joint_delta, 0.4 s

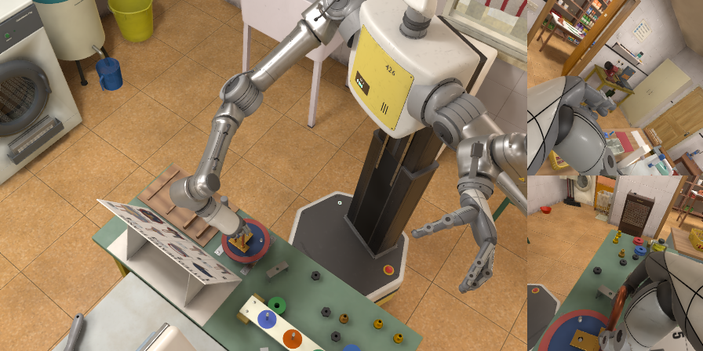R joints 55 12 -47 64 90 -90 -54, 568 40 987, -33 -11 -94, -35 94 1, 22, tips 14 23 134, 16 74 135, 7 49 68, -11 46 60. L joints -13 78 70 144 -133 107 -44, 398 521 1516, 97 9 -22, 10 -99 5, 104, tips 9 10 133, 25 -112 135, 6 -113 135, -11 -113 131. Torso joints 930. Base. Camera 890 697 2363, -29 -47 -83, -87 48 3

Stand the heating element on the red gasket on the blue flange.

R502498499493500498493485t501521495i503479494m500500500r500499500 L500499501500500500500500 B500500500
